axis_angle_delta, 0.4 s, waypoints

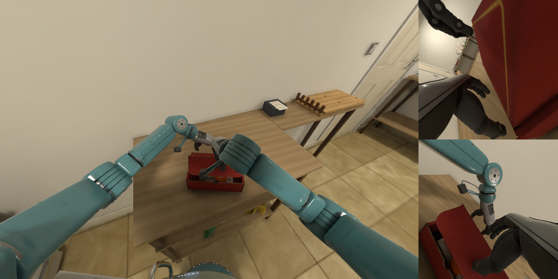R 450 -3 175, 16 -5 -99, 94 32 14, 62, tips 15 9 124, 21 86 125, 4 85 125. L 592 59 73, 30 0 -95, -10 99 -3, 74, tips 15 -2 124, 21 -91 125, 4 -91 125. Base. Camera 127 7 581, 72 6 -69, 8 -100 0

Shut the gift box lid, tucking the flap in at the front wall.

right position: 0.3 0.1 -0.9; rotation: 0.06 -0.51 0.86 3.0; gripper: 6.1; thumb: -0.1 0.1 0.1; index: 0.0 0.0 0.0; middle: 0.0 0.0 0.0
left position: -2.1 -0.1 -0.2; rotation: -0.32 -0.94 -0.07 0.2; gripper: 7.4; index: 0.0 0.0 0.0; middle: 0.0 -0.1 0.0
base: 0.0 0.0 0.0
